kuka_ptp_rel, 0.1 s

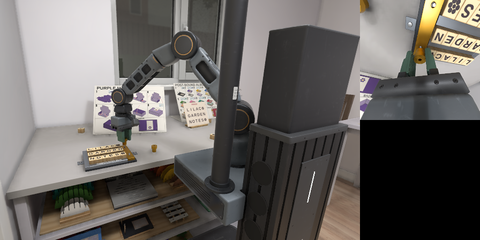R joints -45 34 99 1 48 -160, 395 338 806, -1 0 -100, -42 91 0, 25. Torso joints 388. Base. Camera -454 525 1119, 85 -47 -26, -48 -88 3

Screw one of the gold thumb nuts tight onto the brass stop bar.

PTP_REL {A1 0.01, A2 0.46, A3 -0.03, A4 0.01, A5 -0.42, A6 -0.02}
GRIP(16.6)
